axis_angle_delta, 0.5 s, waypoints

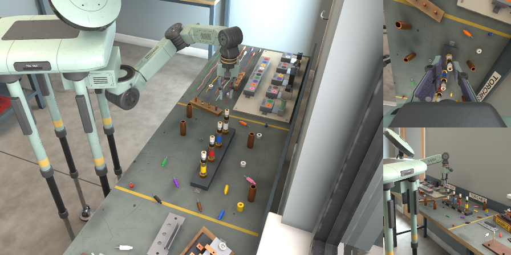R 659 -74 1058, 0 0 -100, 98 -19 0, 24. Base. Camera 444 -1230 1854, 5 76 -64, 100 -6 0

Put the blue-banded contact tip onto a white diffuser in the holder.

position: -1.2 11.0 -5.1; rotation: 0.00 0.01 1.00 52.7
base: 0.0 0.0 0.0
